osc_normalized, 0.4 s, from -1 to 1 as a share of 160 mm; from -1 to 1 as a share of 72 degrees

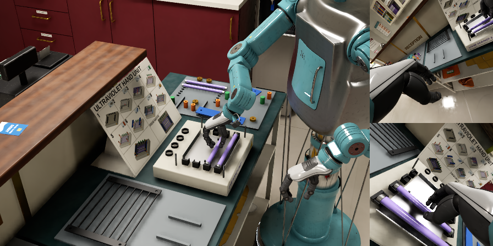R 456 16 93, -10 6 -99, 80 -59 -11, 16, tips 15 33 124, 24 64 125, 7 64 125. L 349 441 203, 0 0 -100, -98 18 0, 30, tips 15 -24 124, 23 -69 125, 7 -70 125. Base. Camera 845 1267 1070, -18 -81 -56, -97 23 -2

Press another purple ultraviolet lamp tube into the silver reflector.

[-0.007, 0.006, 0.021, 0.000, 0.000, 0.000, 0.94, 0.000, 0.031, 0.000, 0.000, -0.043, 0.001, 0.000, -0.043, 0.001, 0.000, 0.000, 0.000, 0.000, 0.000, 0.000, 0.38, 0.000, 0.000, 0.000, 0.000, 0.000, 0.000, 0.000, 0.000, 0.000, 0.000, 0.000, 0.000]
